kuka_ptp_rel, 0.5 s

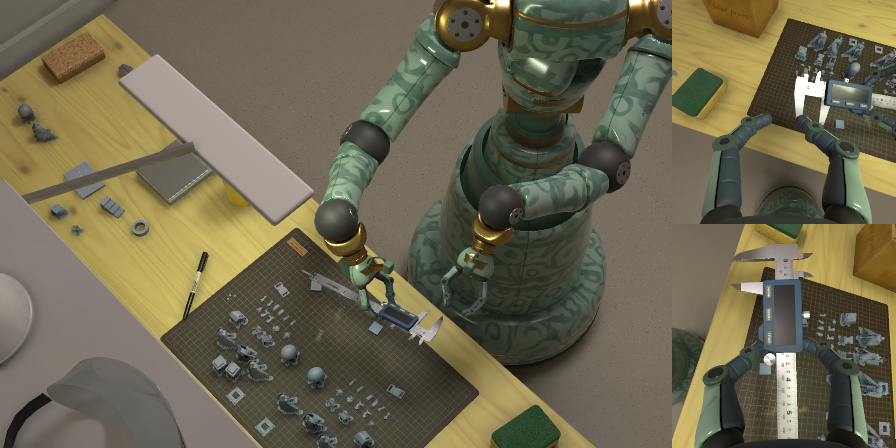R joints 42 37 3 85 63 -90 29, 509 -297 122, 51 44 -74, 82 -52 25, 25, tips 0 -19 96, 0 17 96. L joints 64 -19 -44 68 12 -76 114, 522 -185 159, 62 -36 -70, -50 -87 0, 19, tips 0 15 96, 0 -15 97. Torso joints 280. Camera 1278 -300 1629, -52 -5 -85, -3 100 -4

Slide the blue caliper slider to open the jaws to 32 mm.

R: PTP_REL {A1 1.51, A2 -1.01, A3 -1.78, A4 1.45, A5 -0.64, A6 -0.55, A7 0.66}
R: GRIP(9.6)
L: PTP_REL {A1 0.87, A2 0.31, A3 -1.42, A4 -1.98, A5 1.17, A6 1.85, A7 0.88}
L: GRIP(18.4)
